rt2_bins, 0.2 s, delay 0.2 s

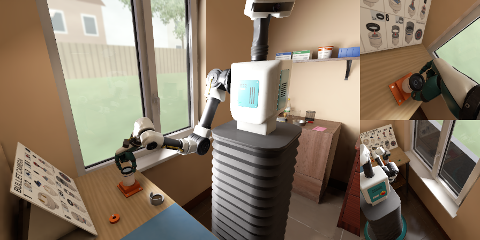R 474 -350 105, 1 0 -100, 47 -88 1, 39, tips 15 10 124, 15 82 126, 7 45 63, -10 42 57, -22 41 52. Base. Camera 742 326 520, -64 -72 -28, -74 68 -5

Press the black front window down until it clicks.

0 132 115 131 128 128 128 144 128 128 128 128 128 128 128 128 131 128 127 131 127 128 127 128 128 128
